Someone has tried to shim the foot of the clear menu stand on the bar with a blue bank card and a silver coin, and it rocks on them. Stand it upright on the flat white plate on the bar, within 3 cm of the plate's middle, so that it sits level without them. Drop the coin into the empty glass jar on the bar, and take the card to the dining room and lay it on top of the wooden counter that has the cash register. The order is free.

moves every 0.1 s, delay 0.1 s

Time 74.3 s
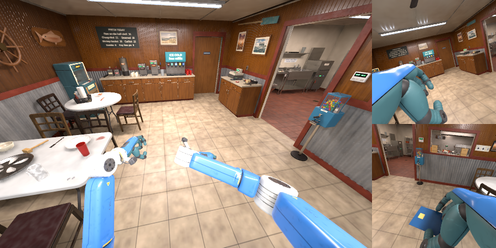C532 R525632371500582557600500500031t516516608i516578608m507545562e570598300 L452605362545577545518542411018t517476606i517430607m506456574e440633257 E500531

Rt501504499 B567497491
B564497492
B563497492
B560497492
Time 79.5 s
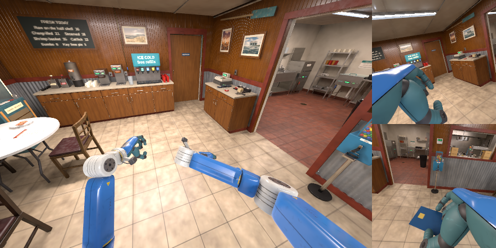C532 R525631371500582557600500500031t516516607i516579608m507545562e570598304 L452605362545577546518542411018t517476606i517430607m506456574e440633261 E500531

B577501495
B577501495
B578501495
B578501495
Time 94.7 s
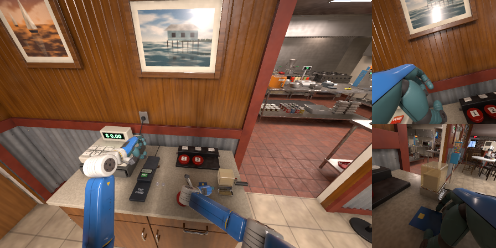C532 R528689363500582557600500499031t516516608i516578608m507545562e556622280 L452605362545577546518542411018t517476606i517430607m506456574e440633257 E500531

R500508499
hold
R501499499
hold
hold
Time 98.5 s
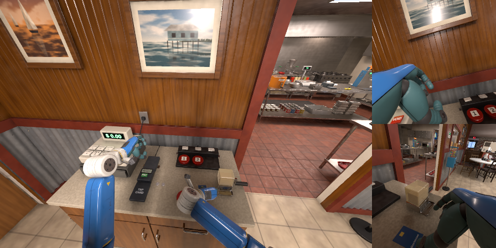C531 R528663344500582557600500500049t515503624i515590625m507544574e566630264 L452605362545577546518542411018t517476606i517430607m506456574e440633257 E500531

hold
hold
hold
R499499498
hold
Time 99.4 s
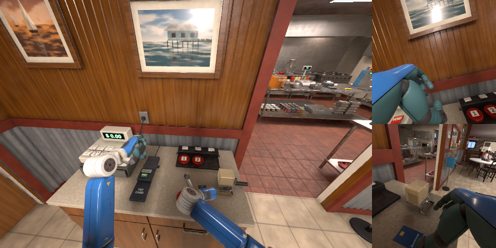C532 R528663344500582557600500500049t515503624i515590625m507544574e565630264 L452605362545577546518542411018t517476606i517430607m506456574e440633257 E500531

hold
hold
hold
hold
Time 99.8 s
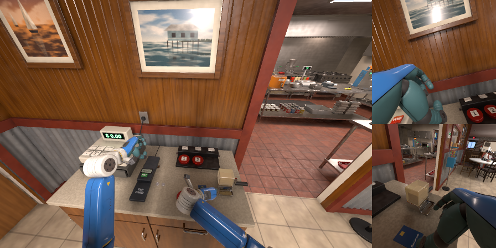C531 R528663344500582557600500500049t515503624i515590625m507544574e565630264 L452605362545577546518542411018t517476606i517430607m506456574e440633257 E500531

hold
hold
hold
hold
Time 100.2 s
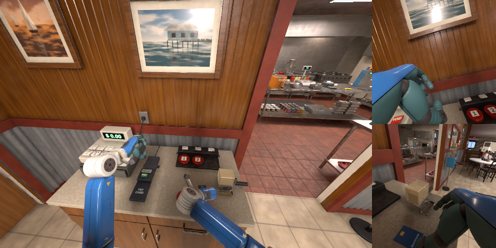C532 R528663344500582557600500500049t515503624i515590625m507544574e565630264 L452605362545577546518542411018t517476606i517430607m506456574e440633257 E500531

done
